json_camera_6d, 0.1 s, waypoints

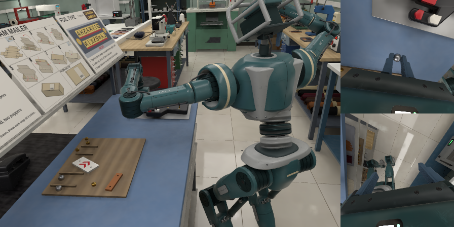R 524 -360 1464, 5 90 43, 90 -23 38, 110. L -152 -11 1355, 5 91 41, 99 1 -14, 21. Base. Camera 646, -5 -90 -43
{"right": {"position": [0.524, -0.360, 1.464], "rotation": [-0.442, -0.365, 0.820, 0.896, -0.226, 0.382], "gripper": 0.110}, "left": {"position": [-0.152, -0.011, 1.355], "rotation": [0.133, -0.415, 0.900, 0.990, 0.010, -0.141], "gripper": 0.021}, "base": [0.000, 0.000, 0.000]}

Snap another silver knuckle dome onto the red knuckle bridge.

{"right": {"position": [0.524, -0.360, 1.463], "rotation": [-0.441, -0.365, 0.820, 0.896, -0.225, 0.382], "gripper": 0.110}, "left": {"position": [-0.118, -0.046, 1.426], "rotation": [0.134, -0.420, 0.897, 0.989, 0.005, -0.145], "gripper": 0.010}, "base": [0.000, 0.000, 0.000]}
